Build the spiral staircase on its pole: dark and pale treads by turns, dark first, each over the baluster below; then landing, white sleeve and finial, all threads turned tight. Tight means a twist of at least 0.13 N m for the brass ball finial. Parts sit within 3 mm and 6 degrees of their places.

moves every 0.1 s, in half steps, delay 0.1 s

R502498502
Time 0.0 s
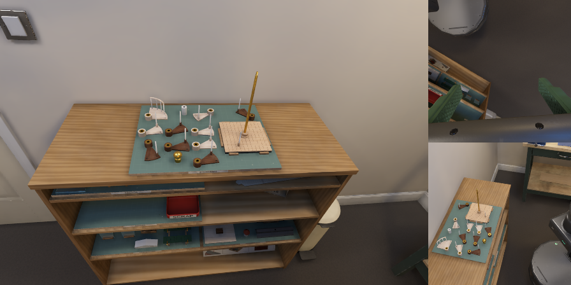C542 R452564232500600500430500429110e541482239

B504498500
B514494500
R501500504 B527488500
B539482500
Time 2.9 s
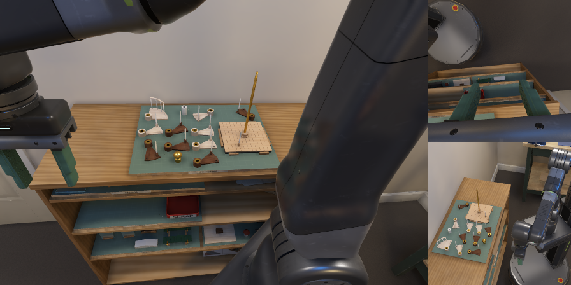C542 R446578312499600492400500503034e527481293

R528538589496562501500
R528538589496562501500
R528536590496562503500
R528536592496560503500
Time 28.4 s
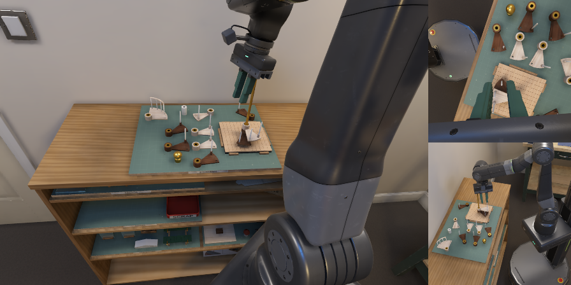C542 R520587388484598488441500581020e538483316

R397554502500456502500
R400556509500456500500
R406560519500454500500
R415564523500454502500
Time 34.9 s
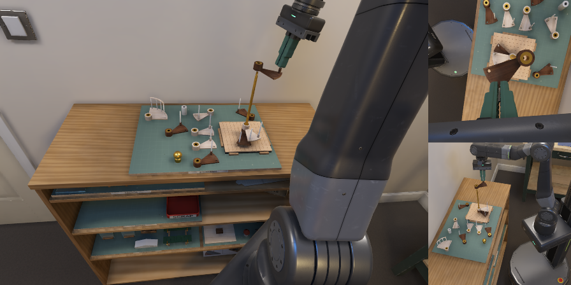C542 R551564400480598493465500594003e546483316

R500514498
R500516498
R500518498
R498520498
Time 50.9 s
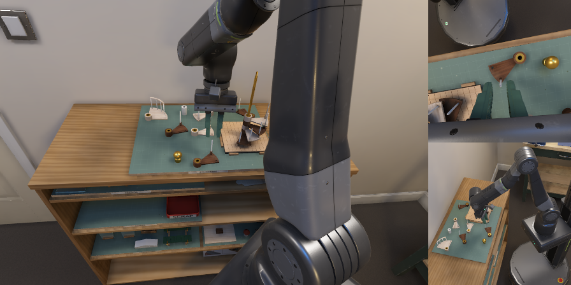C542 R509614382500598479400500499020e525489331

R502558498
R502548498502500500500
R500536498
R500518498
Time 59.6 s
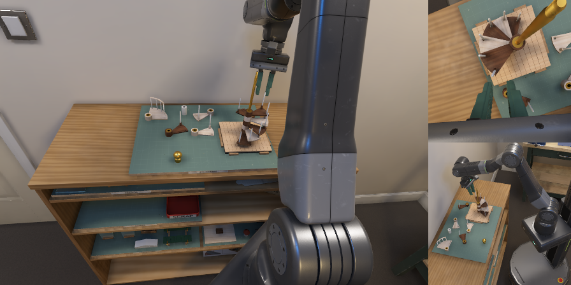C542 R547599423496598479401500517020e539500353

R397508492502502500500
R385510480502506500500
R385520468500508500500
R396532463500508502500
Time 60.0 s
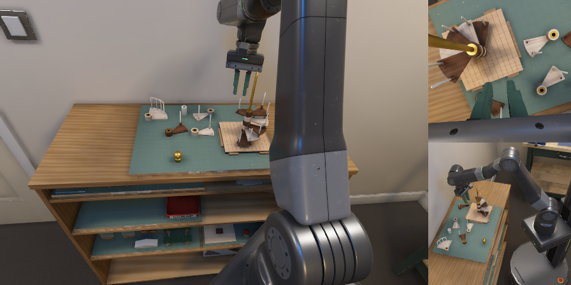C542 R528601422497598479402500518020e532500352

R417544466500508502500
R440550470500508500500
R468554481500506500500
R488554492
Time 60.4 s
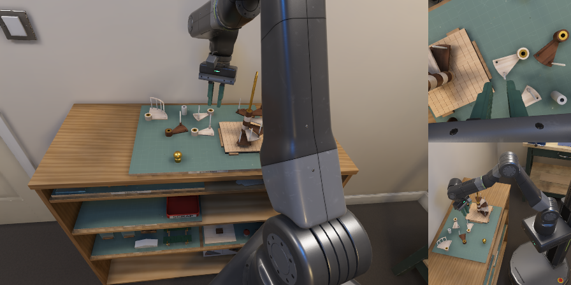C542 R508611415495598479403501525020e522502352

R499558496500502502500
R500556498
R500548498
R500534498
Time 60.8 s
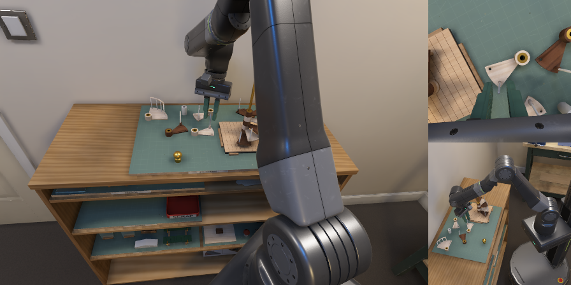C542 R507624415494598479403500526020e520506357

R502518498
hold
hold
hold
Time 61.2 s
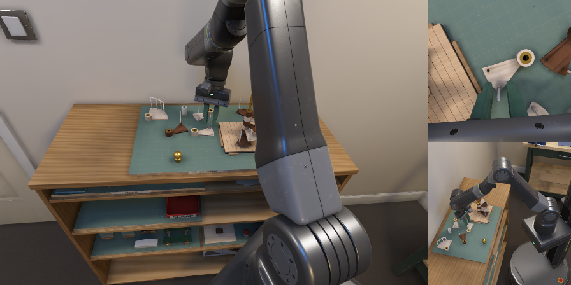C542 R508627415494598480403500526020e520508359

R500498498500500500480
hold
hold
hold
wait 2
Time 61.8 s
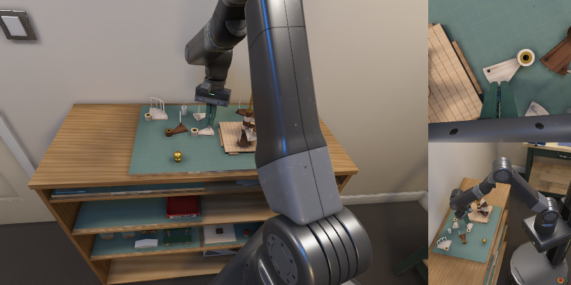C542 R508627415494598479403500526003e520508359

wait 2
R504466497500498500500
R508432499500496500500
R519406503502488500500
R532398507500480500500
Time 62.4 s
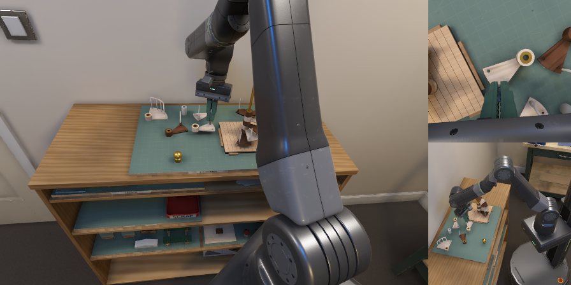C542 R509618415495598480403500523003e523503353

R545394514498474500500
R552396519498468500500
R552396519500468500500
R550392518500470500500
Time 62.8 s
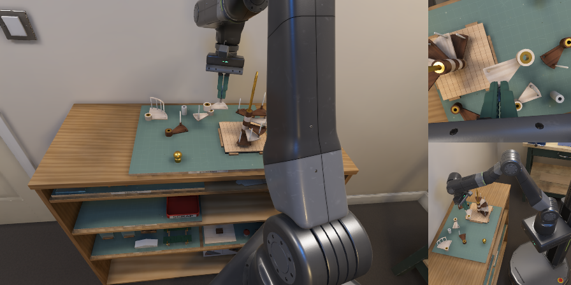C542 R519596419499598479400499503003e529497348

R549392512500470500500
R548394506500472498500
R550402497500474498500
R551414491500474500500
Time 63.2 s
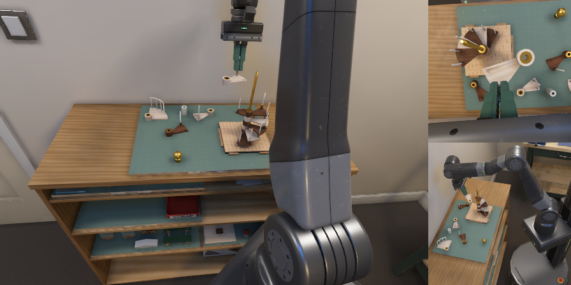C542 R529573422504598479402500482003e533494343

R549440489500476500500
R543466490500478500500
R525488494
R510496496500496500500
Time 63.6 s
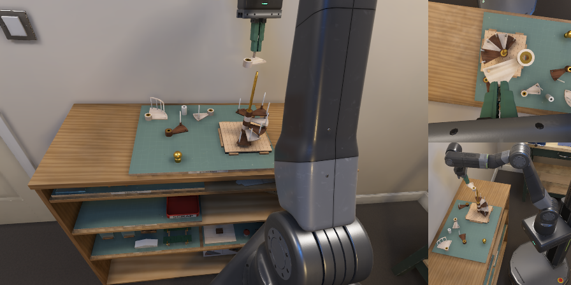C542 R538562420507598480406500466003e536492340

R499498496
hold
hold
hold
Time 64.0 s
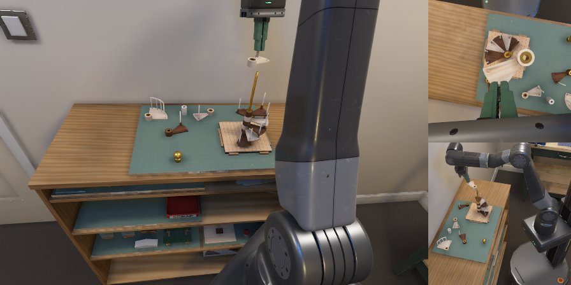C542 R539562420507598480407500465003e536492340

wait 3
R507500495
R517500495
R521502494500500498500
R517504495
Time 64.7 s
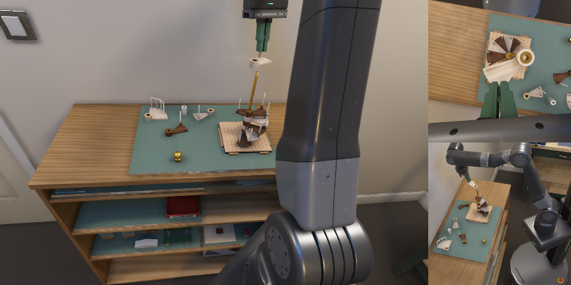C542 R542562420507598480406500465003e537492340

R511506496
R508508497
R506510497
R501512496
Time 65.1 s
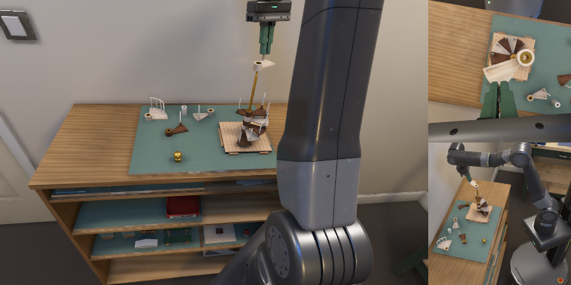C542 R544565420508598480406500465003e538492340

R499514496
R499516496
R500518498
R499522496
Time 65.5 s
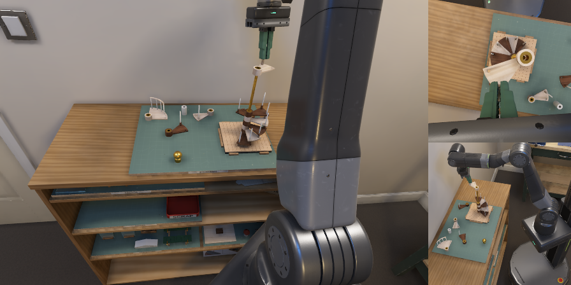C542 R544568420508598480406500465003e538492341

R499534496
R500546498
R500554498
R500554498500500502500
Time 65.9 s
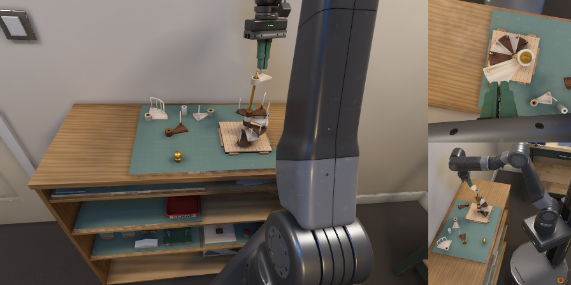C542 R544576420508598480407500465003e537493342

R499544496
R499532496
R499524496
R500520498
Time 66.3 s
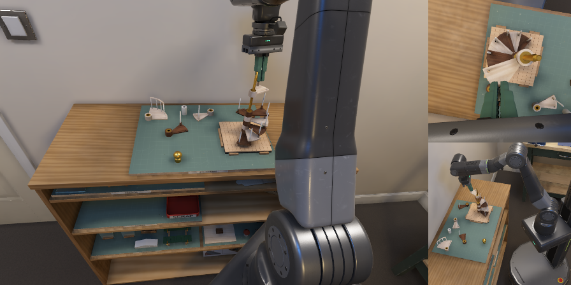C542 R544586420507598480407500465003e537495345

R500522498
R499524496
R501530496500502500500
R501536496
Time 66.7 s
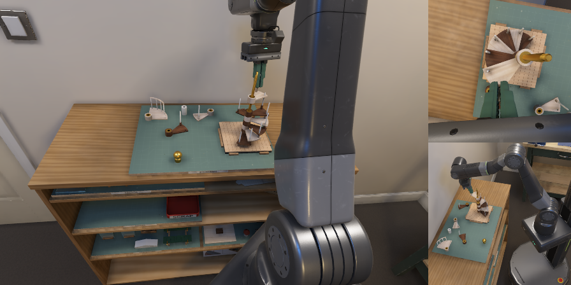C542 R544592420507598480406500465003e537496347

R502534498500502500500
R500524498
R499514496
R499510496
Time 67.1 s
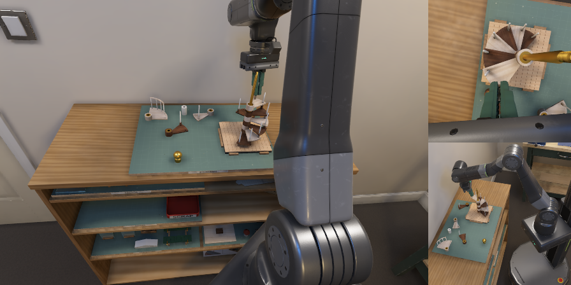C542 R544598420507598479406500466003e536498350

R499506496
hold
hold
R500500498500500500517
hold
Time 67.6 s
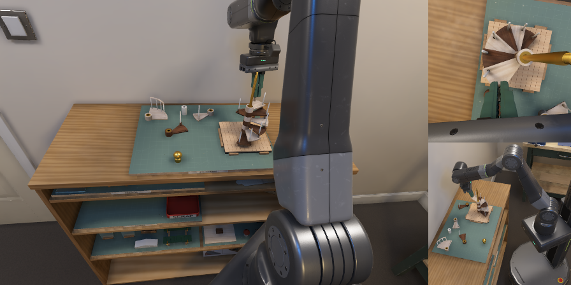C542 R544599420507598479406500466003e536498350

hold
hold
hold
hold
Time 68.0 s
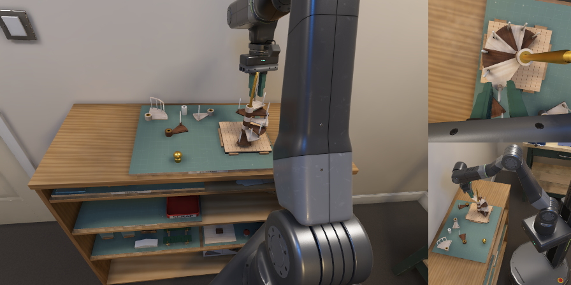C542 R544599420507598479406500466020e536498350

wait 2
R492480512
R482468527
R466488536502502500500
R452516537
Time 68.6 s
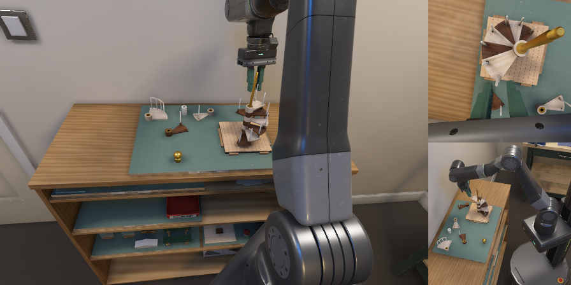C542 R540596425507598480406500466020e535500353

R429534523500504500500
R410538506500508500500
R394528486502510500500
R387514471502510502500
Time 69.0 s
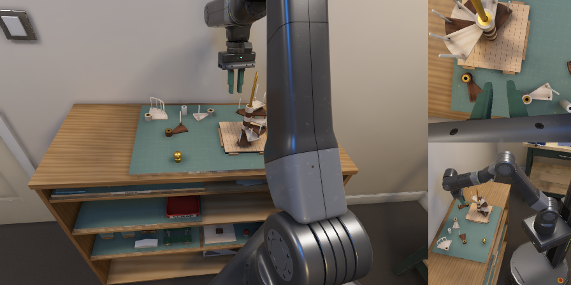C542 R525603428507598479405500470020e529504357

R384508464500510502500
R384508462500510500500
R386514465500508500500
R393518468500508502500
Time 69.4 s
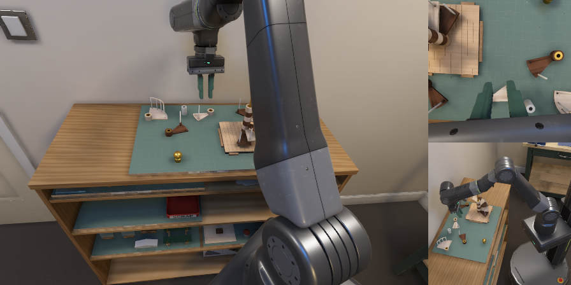C542 R500605421505598479403501477020e518505354

R413524477500510502500
R434530483500508502500
R462542490500506500500
R485550495500504500500
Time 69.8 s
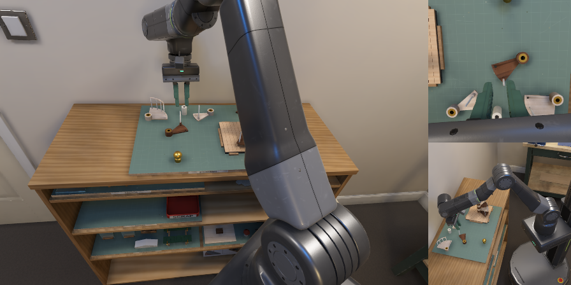C542 R482613417504598479401500483020e507509354

R500556498
R502556500
R502548498
R502534498
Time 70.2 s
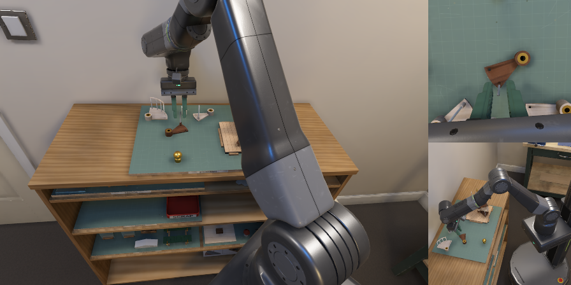C542 R482624417503598479401500484020e505512357

R502518498
hold
hold
hold
hold
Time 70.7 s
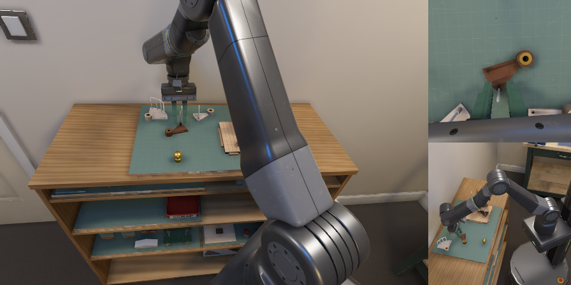C542 R482627417503598479401500484020e504515359

hold
hold
R502498500
hold
hold
hold
R500498498500500500480
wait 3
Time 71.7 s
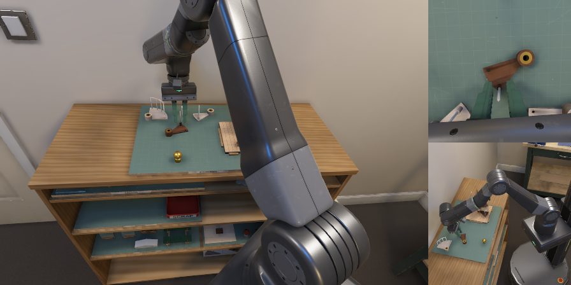C542 R482627417503598479401500484014e504515359

hold
hold
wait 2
R508462497502498500500
R518426499502494500500
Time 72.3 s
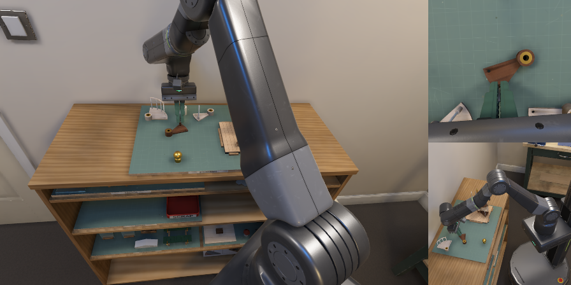C542 R482625417504598479401500484003e505513358

R539402501500484500500
R562396503498476500500
R578396505498470500500
R586400505500466500500
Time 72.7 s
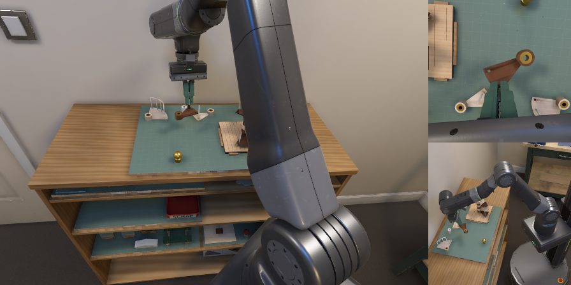C542 R494603418506598480405500468003e514503351

R586400505500464500500
R584398505500466498500
R582396504500468498500
R580396504500468498500
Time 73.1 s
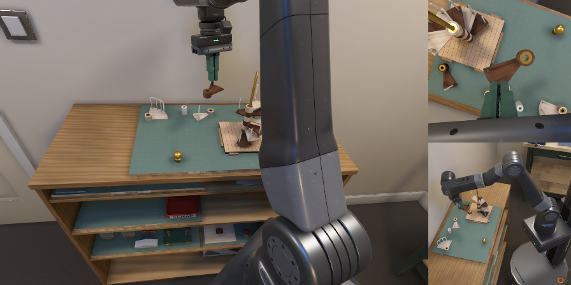C542 R512581420511598482416500445003e524496344

R578400505500468500500
R574412505500470500500
R565438503500470498500
R553464501500474498500
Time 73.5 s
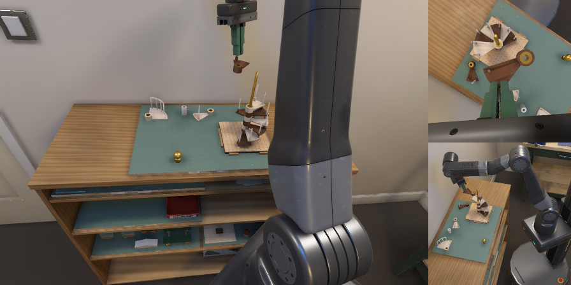C542 R528563421515598486431500427003e531492339

R528486499500484500500
R510494498500494500500
hold
hold
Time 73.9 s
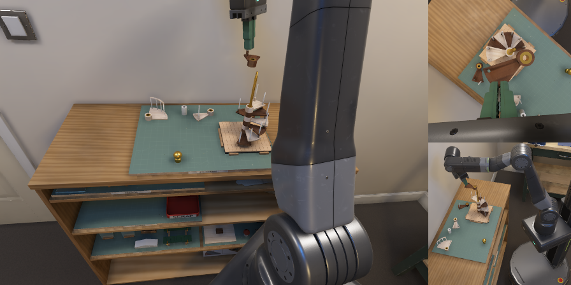C542 R532562421516598486437500422003e532491338

R499500496
hold
R506498497
R513500496
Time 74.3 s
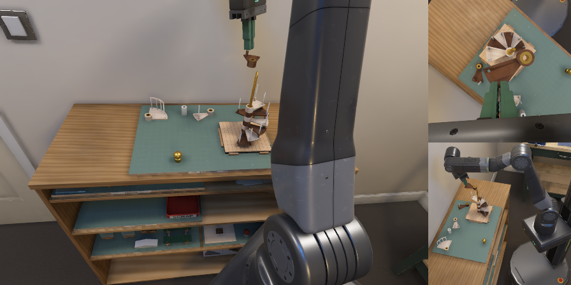C542 R532562421516598486437500422003e532491338

R520502497
R520504497
R516506497
R510508496
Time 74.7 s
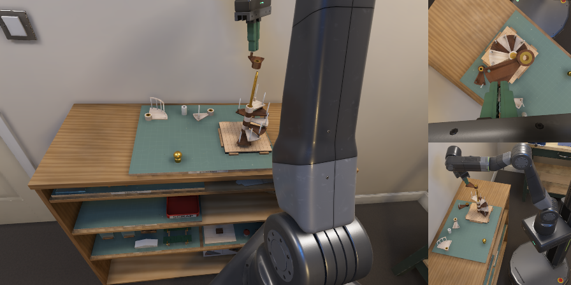C542 R536563421516598486437500422003e533491338

R506510497
R501512496
R499512496
R499512496
